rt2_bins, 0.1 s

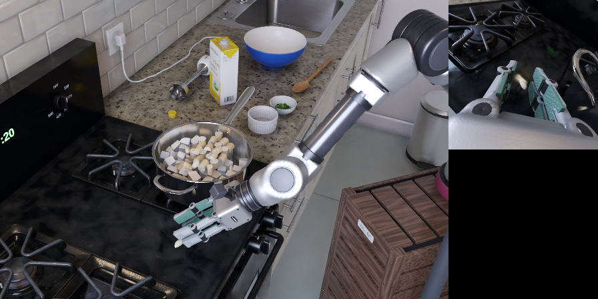R 255 730 66, 24 78 -57, 96 -28 2, 34. Camera -499 938 879, 74 -28 -61, -34 -94 2

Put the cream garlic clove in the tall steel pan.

0 130 129 125 128 128 128 178
